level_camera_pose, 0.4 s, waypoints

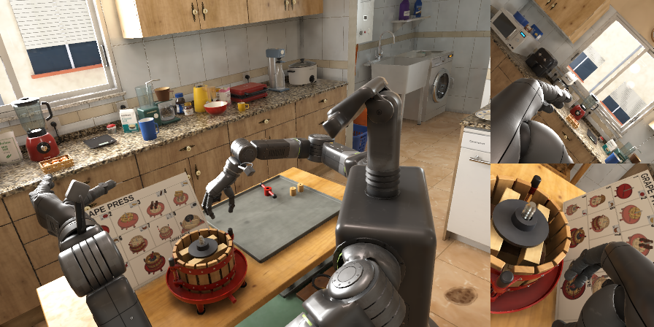R -142 611 983, -1 100 0, -94 -1 -33, 48, tips 14 15 124, 24 79 126, 7 78 126, -10 40 66, -21 40 59. L -344 268 575, 1 -2 100, 99 16 0, 96, tips 15 12 123, 21 -106 124, 4 -106 125, -13 -107 122, -28 -104 102. Base. Camera 1622, -4 41 91, 100 10 0
R465653496499600500406499467048t500500500i500500500m500500500r500500500l500500500 L414567394501498600599516500096t500500500i500500500m500500500r500500500l500500500 B500500500

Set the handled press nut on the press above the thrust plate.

R479662529499600500402499481049t500499500
